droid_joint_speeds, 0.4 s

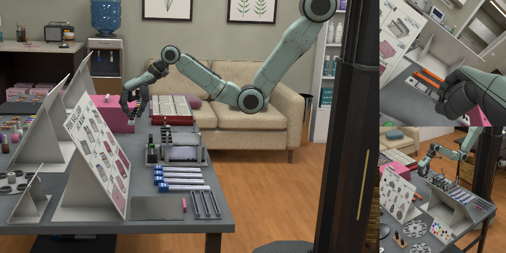R joints 10 26 98 3 -83 -4, 725 -82 149, 5 0 -100, 99 -10 5, 17, tips 20 38 149, 31 73 150, 8 74 150, -13 52 68. Torso joints 613. Base. Camera 677 1608 577, -10 -96 -27, -100 9 4

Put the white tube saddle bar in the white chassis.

[-0.08, -0.39, 0.82, -0.01, -0.41, 0.03, 1.00, 0.002, 0.000, 0.001, 0.000, 0.000, 0.000, -0.002, -0.003, -0.003, 0.000, 0.000, 0.000, 0.000, 0.000, 0.000, 0.000]
